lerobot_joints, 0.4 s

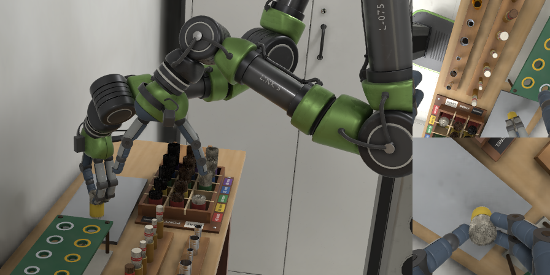R joints -36 17 69 -40 -82 -94, 523 16 81, 0 0 -100, -70 71 0, 21, tips 0 -19 145, 12 18 147, -12 19 147. L joints -20 -22 135 -22 -79 -147, 361 162 222, -1 0 -100, 96 26 -1, 126, tips 0 75 145, 12 -74 147, -12 -74 147. Torso joints 820. Base. Camera 160 1187 675, 11 -93 -36, -99 -14 5
{"right_j1.pos": -36.3, "right_j2.pos": 17.0, "right_j3.pos": 69.2, "right_j4.pos": -40.2, "right_j5.pos": -81.7, "right_j6.pos": -94.1, "right_grip.pos": 17, "right_thumb_x.pos": 0.0, "right_thumb_y.pos": -19.5, "right_thumb_z.pos": 145.1, "right_index_x.pos": 11.5, "right_index_y.pos": 18.4, "right_index_z.pos": 147.0, "right_middle_x.pos": -11.5, "right_middle_y.pos": 19.0, "right_middle_z.pos": 146.5, "left_j1.pos": -20.3, "left_j2.pos": -22.1, "left_j3.pos": 134.5, "left_j4.pos": -22.3, "left_j5.pos": -79.2, "left_j6.pos": -146.9, "left_grip.pos": 100, "left_thumb_x.pos": 0.0, "left_thumb_y.pos": 75.2, "left_thumb_z.pos": 145.4, "left_index_x.pos": 11.5, "left_index_y.pos": -74.1, "left_index_z.pos": 146.5, "left_middle_x.pos": -11.5, "left_middle_y.pos": -74.1, "left_middle_z.pos": 146.5, "t1.pos": 820.5, "forward.pos": 0.0, "left.pos": 0.0, "turn_left.pos": 0.0}

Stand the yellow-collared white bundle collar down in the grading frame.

{"right_j1.pos": -36.8, "right_j2.pos": -1.4, "right_j3.pos": 96.9, "right_j4.pos": -39.3, "right_j5.pos": -86.5, "right_j6.pos": -102.8, "right_grip.pos": 5, "right_thumb_x.pos": 0.0, "right_thumb_y.pos": -8.9, "right_thumb_z.pos": 141.7, "right_index_x.pos": 11.5, "right_index_y.pos": 8.7, "right_index_z.pos": 144.0, "right_middle_x.pos": -11.5, "right_middle_y.pos": 10.3, "right_middle_z.pos": 143.7, "left_j1.pos": -20.2, "left_j2.pos": -22.0, "left_j3.pos": 134.5, "left_j4.pos": -22.3, "left_j5.pos": -79.2, "left_j6.pos": -146.9, "left_grip.pos": 100, "left_thumb_x.pos": 0.0, "left_thumb_y.pos": 75.2, "left_thumb_z.pos": 145.4, "left_index_x.pos": 11.5, "left_index_y.pos": -74.1, "left_index_z.pos": 146.5, "left_middle_x.pos": -11.5, "left_middle_y.pos": -74.1, "left_middle_z.pos": 146.5, "t1.pos": 820.5, "forward.pos": 0.0, "left.pos": 0.0, "turn_left.pos": 0.0}
